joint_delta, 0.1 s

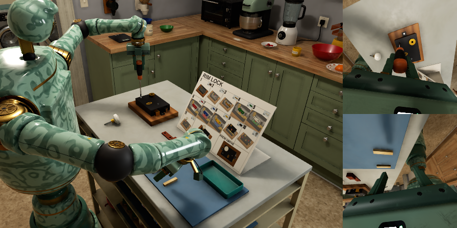R joints 91 30 -105 72 -84 99 -141, 460 -140 99, -47 34 -82, -58 -82 -1, 70. L joints -19 98 32 105 139 -117 148, 377 478 244, 0 -1 -100, 100 -1 0, 28. Torso joints 387. Base. Camera 421 -904 797, 7 85 -52, 100 -8 0

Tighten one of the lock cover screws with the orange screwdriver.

L499496498504493505499472 B500500500
